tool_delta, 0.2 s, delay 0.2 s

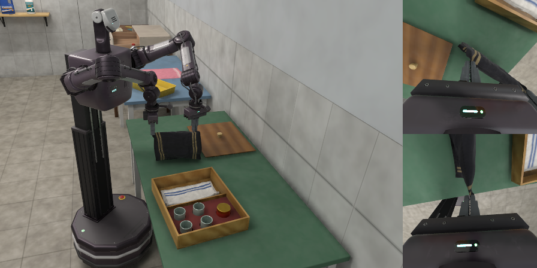R -210 817 1498, 0 100 1, 20 1 -98, 2. L 1 810 1544, 0 100 0, -80 0 -60, 2. Base. Camera 1027, 2 48 88, 100 -5 0

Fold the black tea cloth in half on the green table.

R502585536500500500498 L578535537500501500498 B500500500
